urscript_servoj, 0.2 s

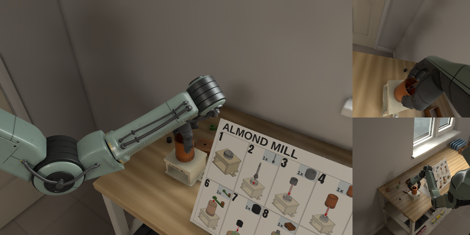R joints 41 28 82 38 -105 -76, 572 -265 139, 0 0 -100, 69 73 0, 49, tips 20 21 149, 31 88 150, 8 90 149, -13 49 73. Torso joints 752. Camera 25 -589 727, 66 42 -62, 49 -87 -6
servoj([0.7151, 0.4964, 1.4258, 0.6687, -1.8281, -1.3216])
rq_move(146)
set_thumb([0.020, 0.021, 0.149])
set_index([0.031, 0.088, 0.150])
set_middle([0.008, 0.090, 0.149])
set_ring([-0.013, 0.049, 0.073])
set_torso([0.752])

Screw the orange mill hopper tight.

servoj([0.7099, 0.3853, 1.6064, 0.5862, -1.6779, -0.9945])
rq_move(179)
set_thumb([0.022, 0.044, 0.144])
set_index([0.030, 0.077, 0.148])
set_middle([0.008, 0.079, 0.147])
set_ring([-0.013, 0.050, 0.070])
